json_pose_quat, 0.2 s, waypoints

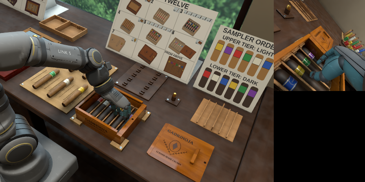R 337 -153 32, 0 -2 -100, -1 -100 2, 15, tips 13 20 104, 13 59 105, 5 36 61. Base. Camera -89 -425 656, 63 33 -71, 53 -85 8
{"arm": {"position": [0.337, -0.153, 0.032], "rotation": [0.011, 1.000, -0.004, 0.002], "gripper": 0.015, "thumb": [0.013, 0.020, 0.104], "index": [0.013, 0.059, 0.105], "middle": [0.005, 0.036, 0.061]}, "base": [0.000, 0.000, 0.000]}

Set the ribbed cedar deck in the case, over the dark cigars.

{"arm": {"position": [0.337, -0.153, 0.031], "index": [0.012, 0.058, 0.105], "middle": [0.005, 0.036, 0.062]}}
